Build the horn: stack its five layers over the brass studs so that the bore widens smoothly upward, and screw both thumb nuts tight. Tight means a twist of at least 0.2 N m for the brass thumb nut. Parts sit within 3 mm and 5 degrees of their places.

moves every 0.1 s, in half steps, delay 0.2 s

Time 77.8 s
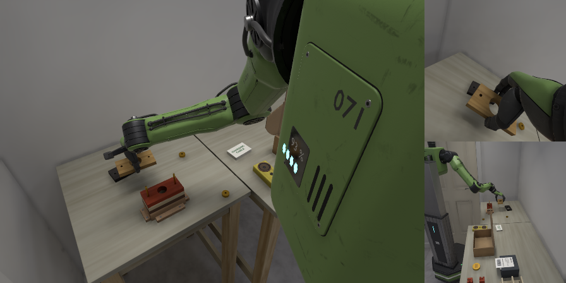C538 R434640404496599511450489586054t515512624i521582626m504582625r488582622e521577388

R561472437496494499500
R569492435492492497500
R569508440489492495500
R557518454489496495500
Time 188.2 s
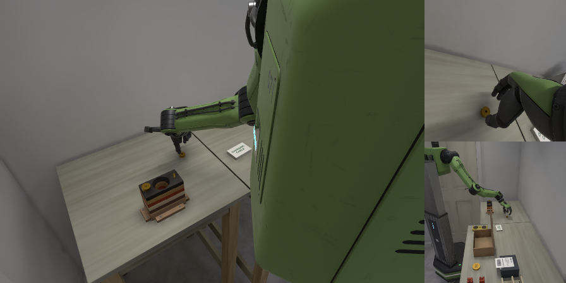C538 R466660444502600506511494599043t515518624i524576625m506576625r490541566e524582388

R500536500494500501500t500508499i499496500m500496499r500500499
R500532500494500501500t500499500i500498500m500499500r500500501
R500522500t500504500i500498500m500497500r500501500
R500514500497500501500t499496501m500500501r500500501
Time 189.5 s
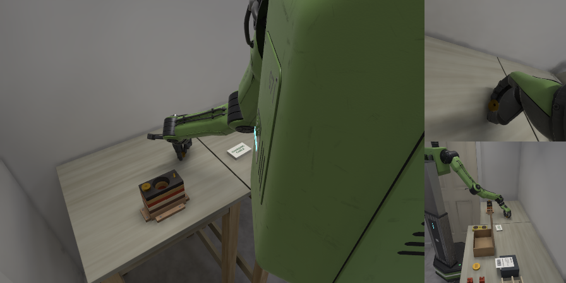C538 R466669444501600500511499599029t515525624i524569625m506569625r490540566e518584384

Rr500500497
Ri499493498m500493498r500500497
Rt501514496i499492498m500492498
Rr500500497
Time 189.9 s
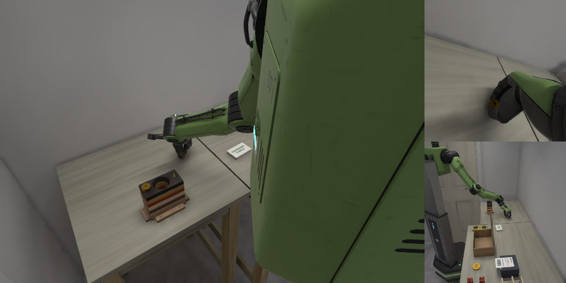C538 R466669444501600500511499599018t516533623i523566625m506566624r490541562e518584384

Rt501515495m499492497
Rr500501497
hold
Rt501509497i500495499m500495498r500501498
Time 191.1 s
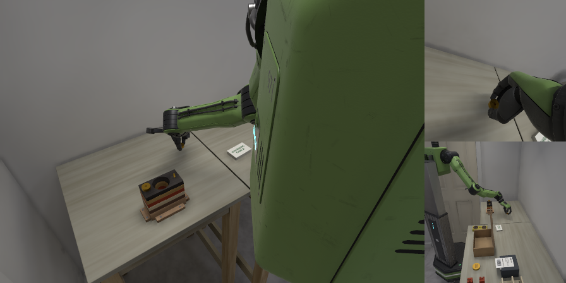C538 R466655444501600510498490600018t516532623i523565625m506565625r490543556e530580390

R507460464506466499500t501515495i499492498m500492497
R510468452503466499500t501515495
R514474442500464500500t501513496m500492497
R516478436497464501500t501515495m500491497
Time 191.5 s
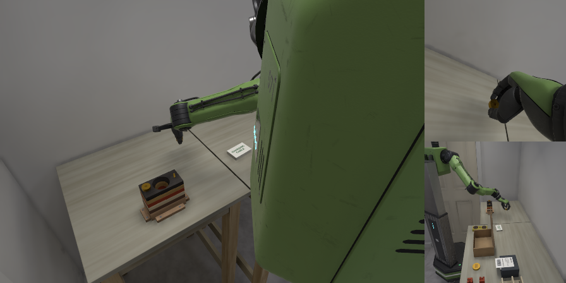C538 R467645437498599515472485595017t516532623i523565625m506565625r490543556e542571396

R518480433494466498500
R518480433495466497500
R518480433493466496500
R516480432492466494500
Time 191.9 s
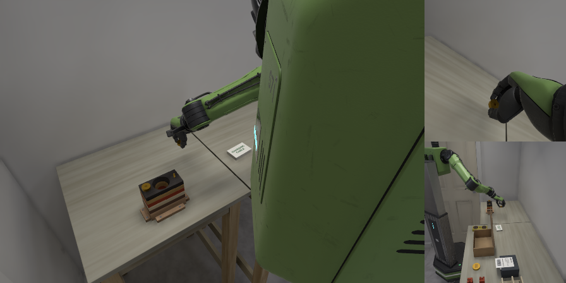C538 R470640423496599512447488584017t516532623i523565625m507565625r490543556e550558403

R516480432490466493500
R516478432490466493500
R514480439491472492500
R511486454493478493500
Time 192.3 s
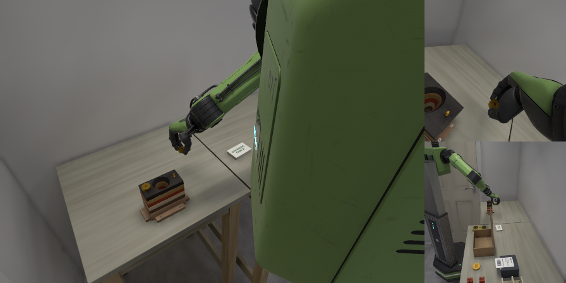C538 R473635408498600504427496568017t516532623i523565625m507565625r490543556e549544410

R507492471494486494500t500513496i499494498m499492497
R503496488497494498500t500511497i500495499m499493498
Rt500510498
Rt501510497m500494498
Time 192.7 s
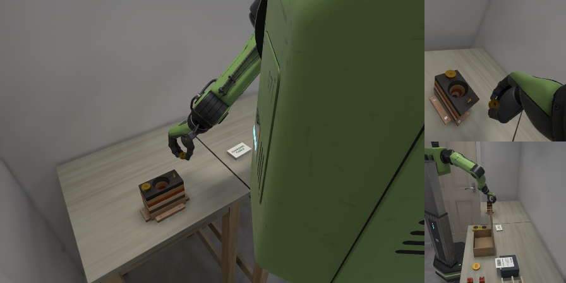C538 R475633401502600501420501560018t515532624i523565625m506565625r490543556e544536413

hold
B498500505
B492500519
B485500536
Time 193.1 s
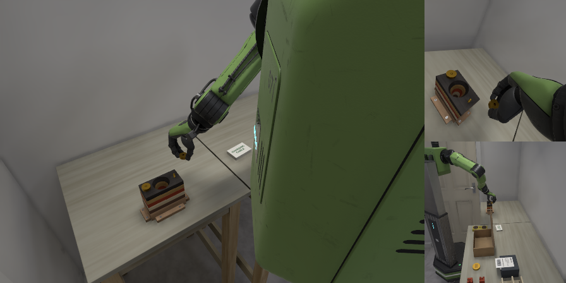C538 R474633401502600500419501559018t515532624i524565625m506565625r490543556e543536413

B481499546
R502498497 B482499544
B488500529
R497500501 B495500511
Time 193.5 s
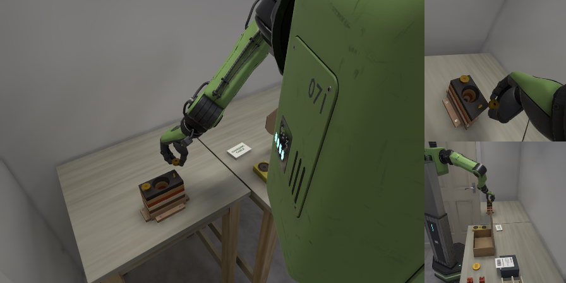C538 R469633392502600501413501549018t515532624i524565625m506565625r490543556e535536413

R496502502
hold
hold
hold
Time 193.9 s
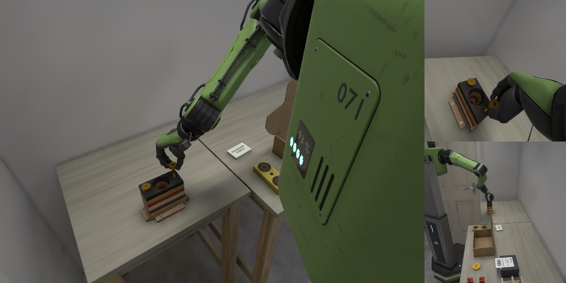C538 R468633390502600501412501547018t515532624i524565625m506565625r490543556e534536413

R501504498501492498500
R498510499501484498500
R498510499499482497500
R498510499499482497500
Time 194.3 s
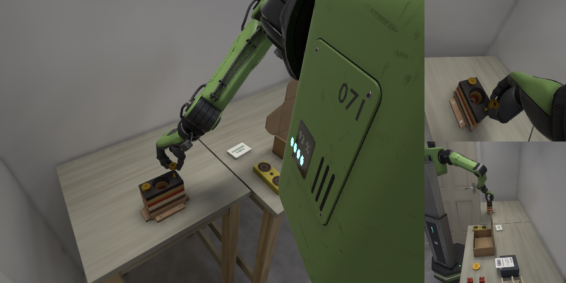C538 R468634390503600501409502542018t515532624i524565625m506565625r490543556e535537412

R499510497501480498500
R501508498501482498500
R501504498500488500500
R500502500500496500500
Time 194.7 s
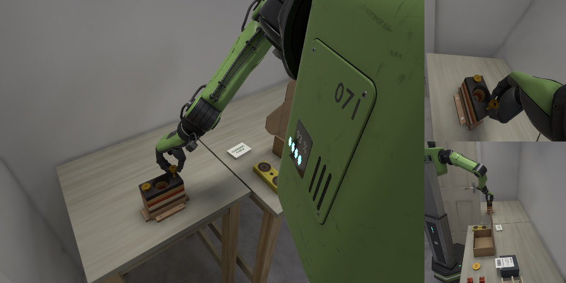C538 R468636390504600502404503529018t515532624i524565625m506565625r490543556e535537412

hold
hold
R500504500499500502500
R500508500498500503500
R501508498
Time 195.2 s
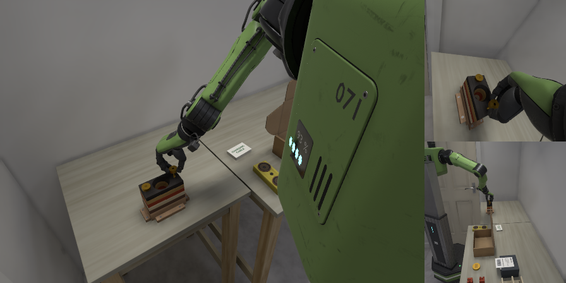C538 R468637390504600502404503527018t515532624i524565625m506565625r490543556e536537412

R501506498499500502500
R500506500499500502500
R500506500499500502500
R500506500t502511497m500493497
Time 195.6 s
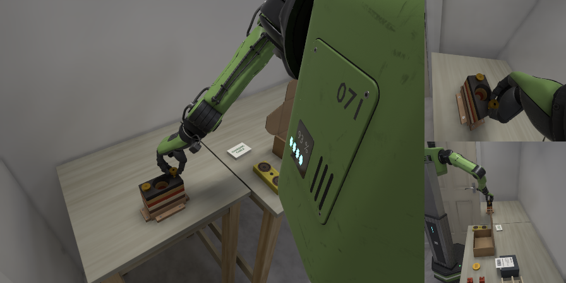C538 R468638390502600501404502527018t515532624i524565625m506565625r490543556e539541411

R500506500499500502500
R498504499
hold
hold
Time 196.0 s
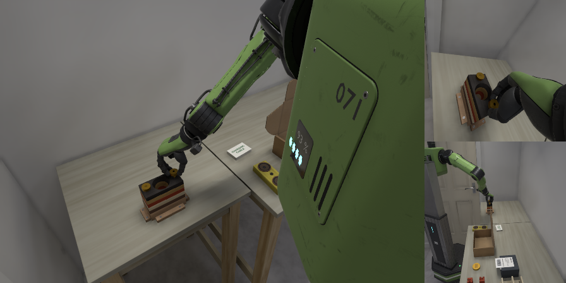C538 R468640390501600500404501527018t516532624i524565625m506565625r490543556e541543410

hold
hold
R500504500500500500500
R500508500501500503500i499496499m500495498
R500508500t500510497
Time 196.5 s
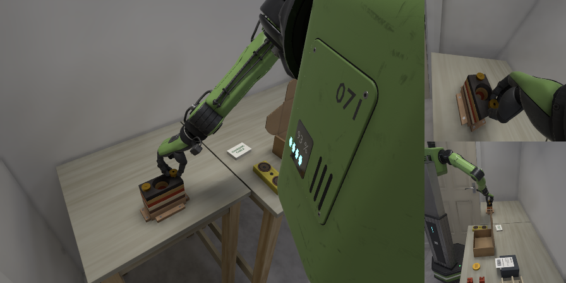C538 R468640390501600500404501527018t516531624i524565625m506565625r490543556e542544410

R498504499499502502500
R498502499499514502500
R499502497499530502500t501513496i499495498m499494497
R499502497502550501500t501515495i499494498m499493497
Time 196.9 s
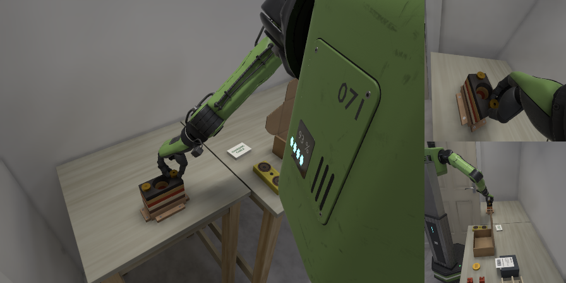C538 R468641390499600500404500529018t516531624i524565625m507564625r490543556e544547408

R499502497502566501500t503517495m500491497
R499502497500572500500m500492497
R497502498498572499500
R497502498497572498500i499493498
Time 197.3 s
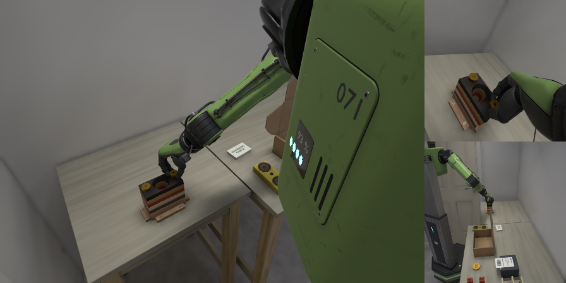C538 R468641390499600500423499564017t515532624i524564625m506565625r490543556e550563398

R496500499497572498500
R496500499497572498500
R497500501497572498500
R497500501498572499500
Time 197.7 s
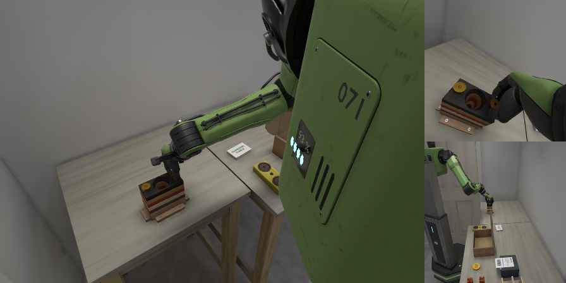C538 R467641390500600499467501594017t515533624i524564625m506565624r490543556e545579386

R497502501501570498500t502512497i499495499m500493498
R497502501501558498500t501504499i500498500m500497499
R497500501503542499500t500499500i500501500m500501500
R499500504503524499500t500498500i500502500m500502500
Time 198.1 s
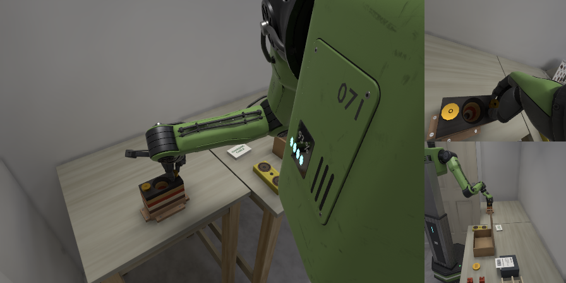C538 R467641390499600498519502598017t515533624i524565625m506566625r490543556e534587378

R500498507503512499500t500497500i500503500m500503500
Rt500496500i500505500m500504500
R501498503500500500500t501492500m500504500r500498504
R500500500498482499500t501493500i500503500r500499505
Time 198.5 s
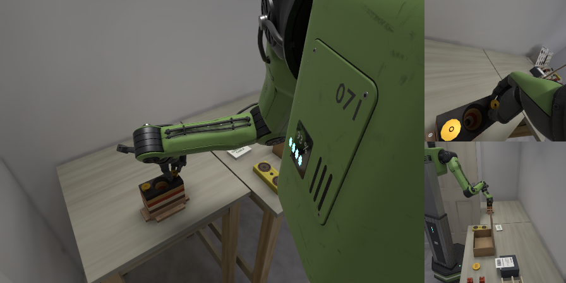C538 R467641390500600500534500594024t514529624i524567625m506569625r490543556e532588377

R501500498497458501500i500502500r500499506
R501498498497432501500r500499506
R502498497499414502500r500499505
R502500497501406503500
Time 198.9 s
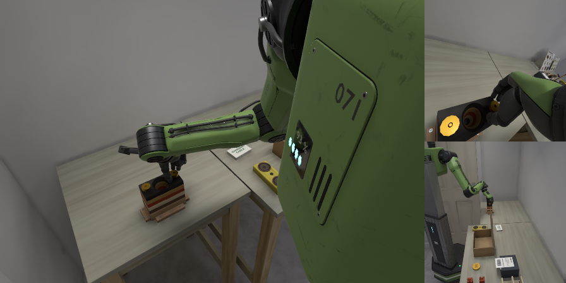C538 R467641390500600499513501599035t515522624i524571625m506572625r490541562e538584381

R501502496503404502500
R501502496503404502500
R502500497502404504500i500501500m500501500
R503500499499404502500t500505500i500498500m500499500
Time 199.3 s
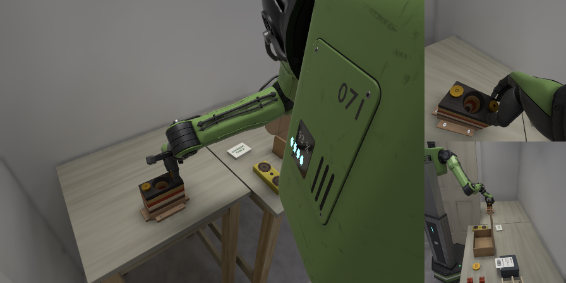C538 R467641390500600501445499583035t515521624i524572625m506572625r490540566e549568395

R500500500498404499500t500502500i500499500
R497500501499404497500t500506499i500497500m500497500
R499500502499408497500t500501500
R499498502501426503500t500502500i500499500m500499500
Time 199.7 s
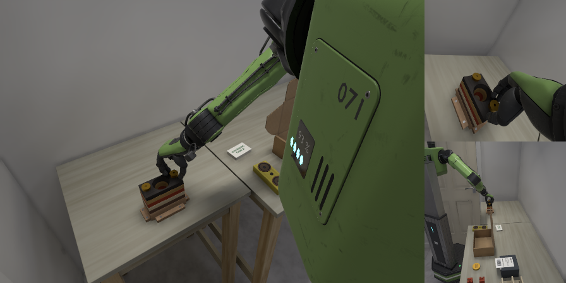C538 R467641390499600501403499525032t516524624i524571625m506571625r490540566e542544409

R501498503501448506500t500507499i499497500m500497500r500500498
R502498501499472504500t500503500i500496500m500496500r500500501
R502498501499490502500t499497501m500496501r500500501
R500500500500498500500i500496501m500496501
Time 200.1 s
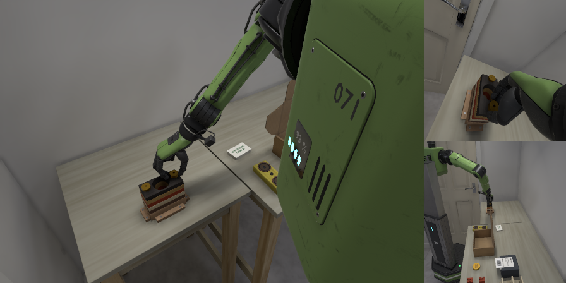C538 R467641390497600501403498476025t516528624i523568625m506568625r490540565e536537412

Rt500503500i500499500m500499500
R498500499t501513497i499496499m500496498r500500498
Rt501519495i499493498m499494497r500500497
Rt501519494i499491497m499492497r500500497
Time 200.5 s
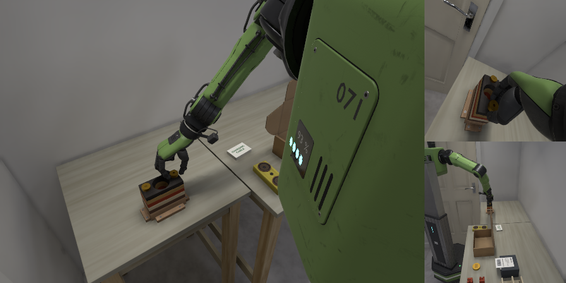C538 R467641390497600501404497473022t515527624i524564625m506564625r490540566e536537412

Rr500500497
R498500499500508500500i499491497r500500497
R497500498499522497500r500500497
R497498498499540494500t502516495i499493498r500500497
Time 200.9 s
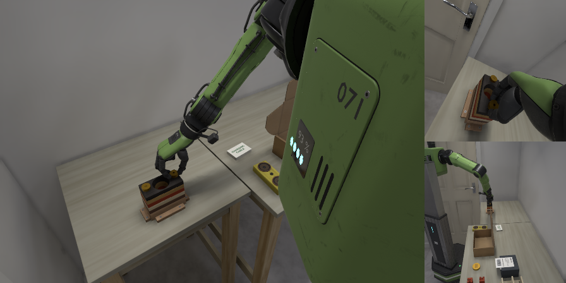C538 R467641390497600500403497474017t515531624i524563625m505562624r490541562e537538412

R498500499498556496500m500494498r500501497
R498500499498568499500t503515496m500495498r500501497
R499498497501572503500i498494498
R499500497501572503500t503514496r500501498
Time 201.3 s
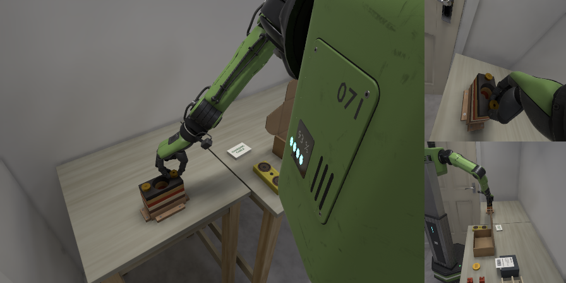C538 R467641390500600500400500508017t514530624i524562625m505562624r490541558e541543410

R499500497501572503500
R498500499500572500500t503513497m501496499r500501499
R497500498500572500500t503512497
R497500498499570497500
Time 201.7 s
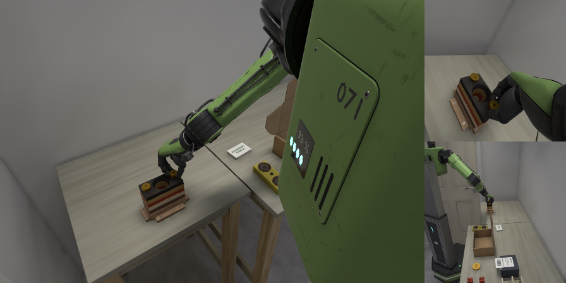C538 R467641390498600500419498559017t514530624i523563625m505563624r490542556e549561400

R497500498497570498500i499494498
R497500501497572498500t504511497i499494499
R497500501497572498500
R497500501498572499500
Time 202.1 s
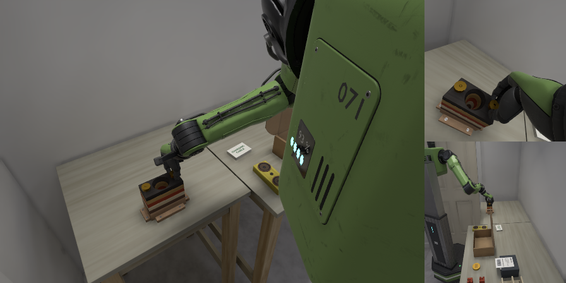C538 R467641390499600499461501592018t514530624i523563625m506563625r490543556e546577388

R497500501501572498500t504510497i499495498m500496498
R497500501501562498500t502505499i500497499m500498499
R497500501503548499500t499500500i500500501m500500501
R499500502503532499500t500498500i500502500m500502500
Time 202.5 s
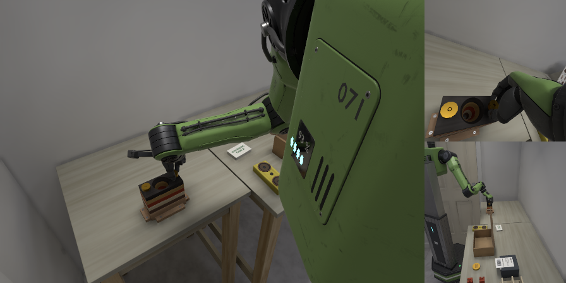C538 R467641390500600498514502599018t515530624i523564625m506563625r490543556e535586379

R499502502501516498500t501497500i500503500m500503500
R499502502500506500500t501497500i500504500m500504500
R499500502500504500500t501494500i500507500m500507500r500499503
R500498500500492500500r500498506
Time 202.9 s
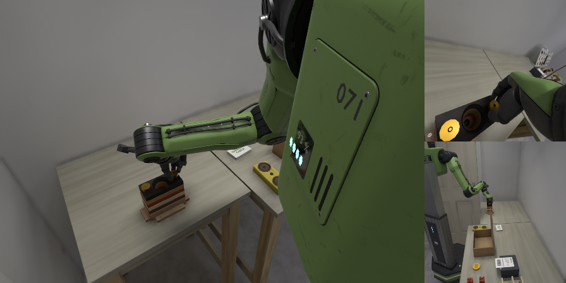C538 R467641390500600500534500594024t514527624i524566625m506566625r490543556e532588377

R500498500497470501500r500498508
R502500501497446501500
R501500498497422501500t500499500r500500504
R502500497501408503500
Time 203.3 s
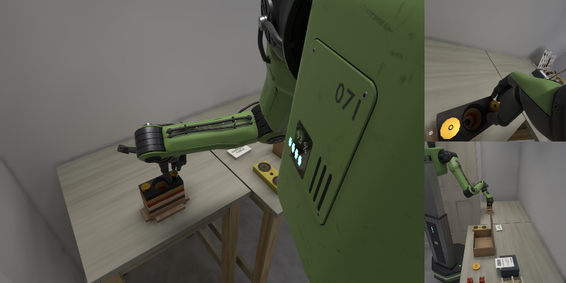C538 R467641390500600499519501598035t515522624i524572625m507572625r490540563e536586380

R502500494503404502500r500500502
R502502494503404502500
R501502496502404504500
R501500498501404503500t500503500i500499500
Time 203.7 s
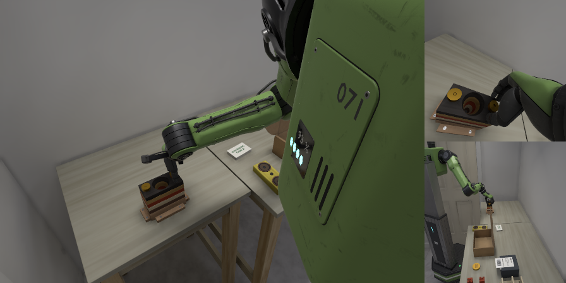C538 R467641390500600500453500588035t515522624i524572625m506572625r490540566e549571393

R502500501500404500500t501508498i500496499m500497499r500500498
R500500500499404497500t500503500i500498500m500499500r500499500
R499500502499404497500t501507499i500496500m500496500r500500498
R499498502500416500500t500497501i500501501m500501501r500500501
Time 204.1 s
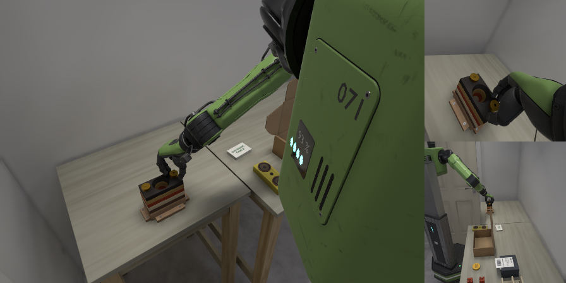C538 R467641390499600501406499534029t515526623i524570625m506571624r490540565e544547408

R501498503499436504500t500504500i500497500m500498500r500501500
R501498503501460506500t500509498i499495499m500495499r500500497
R501498503501482503500t501517496i499491498m499491498r500500497
Rt501516495i499493498m499493498r500500497
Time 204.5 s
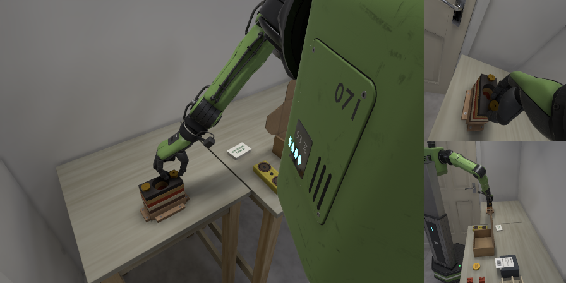C538 R467641390498600500403498478026t516528624i524568625m506569625r490541565e537538412

R497500501500500500500t501515495i500493498m500493498r500500497
Rt500512496i500494498m500494498
Rt500513496i499493498m500494498r500500497
Rt500515495m500494498r500501497
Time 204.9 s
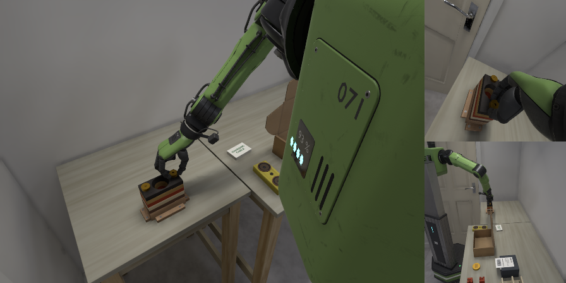C538 R468641390497600501404497473017t516532623i523564624m506565624r490541561e537538412

R498500499500508500500m500493498
R497500498499522497500r500501498
R496500499499540494500
R497500501498558496500
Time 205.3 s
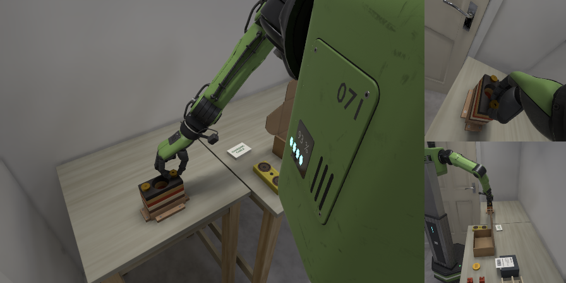C538 R467641390497600500403497478017t516531623i523563624m506564624r490541557e537538412

R498500499498568499500t501516495r500501499
R500500500499572502500
R500500500501572503500
R501502498502572501500t502513496i500496499m500494498
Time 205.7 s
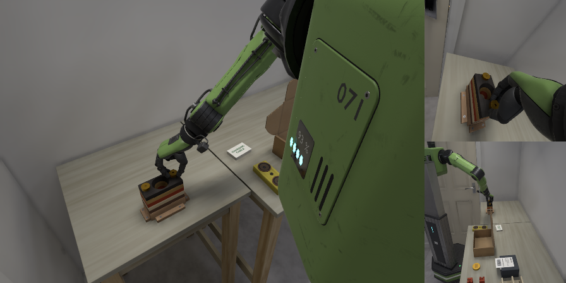C538 R467641390499600500402499522017t515531623i523562624m506565624r490542556e544547408

R500502500500570500500t502510497i500497499m500495498
R499500502499570497500
R499500502498570496500t502512497i499496499m499494498
R499500502497572498500t502514496i499495499m499493498
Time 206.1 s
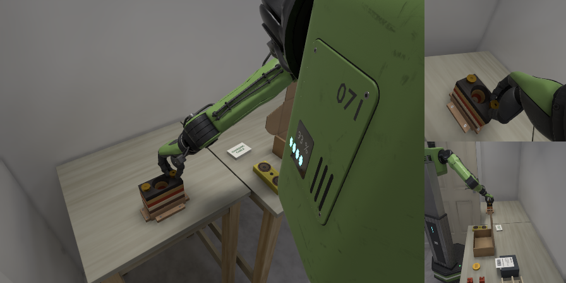C538 R467641390498600500428498569017t515531623i524563624m507565624r490543556e549566396

R499500502497572498500t502516495i499494498m499492497
R501500503498570496500
R501500503499570497500i499493498m500491497
R502500504501572498500
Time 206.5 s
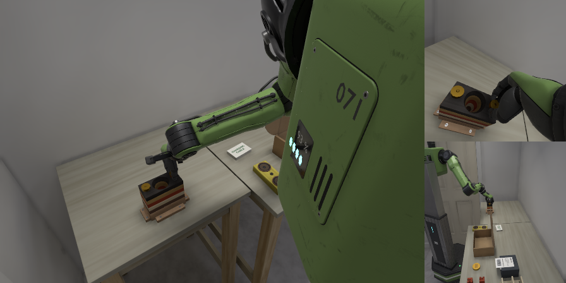C538 R467641390499600498475501597017t515532624i523563624m506565624r490543556e543580385

R503500502501562498500t501508498i499497500m500495499r500501500
R502500501503548499500t501507498m500497499
R502500501503532499500t500504499i500498499m500498499
R502502501501514498500t500501500i500499500m500499500r500499500
